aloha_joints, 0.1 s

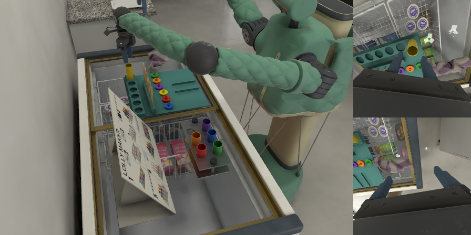R joints -11 118 24 104 119 -94 23, 632 -555 273, 0 0 -100, 0 -100 0, 110. L joints 110 -1 -99 72 -68 88 -143, 782 -274 143, -1 1 -100, -57 -82 0, 47. Torso joints 475. Base. Camera 967 1026 906, -24 -70 -67, -95 32 0
[1.923, -0.023, -1.726, 1.254, -1.188, 1.531, -2.504, 0.43, -0.184, 2.052, 0.417, 1.815, 2.073, -1.637, 0.407, 1.00, 0.475, 0.000, 0.000, 0.000]

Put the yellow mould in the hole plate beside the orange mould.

[1.908, -0.026, -1.733, 1.258, -1.202, 1.515, -2.500, 0.43, -0.183, 2.050, 0.416, 1.815, 2.073, -1.637, 0.407, 1.00, 0.475, 0.000, 0.000, -0.001]
